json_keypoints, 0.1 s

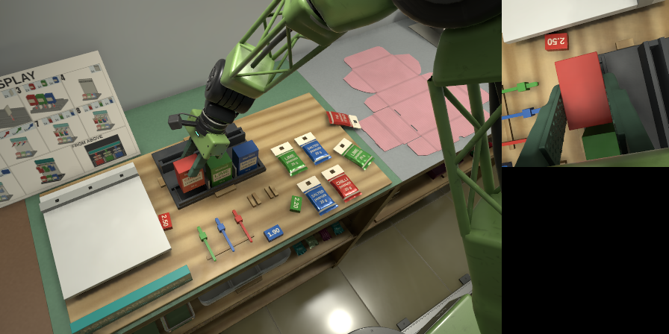R 769 257 136, 4 50 -87, 100 -9 0, 37. Base. Camera 323 420 806, 45 -36 -82, -57 -82 5
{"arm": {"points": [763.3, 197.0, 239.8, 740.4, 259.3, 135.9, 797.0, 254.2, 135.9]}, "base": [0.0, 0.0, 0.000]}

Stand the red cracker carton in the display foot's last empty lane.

{"arm": {"points": [763.5, 197.0, 218.4, 743.4, 259.0, 114.5, 794.1, 254.4, 114.5]}, "base": [0.0, -0.1, 0.000]}
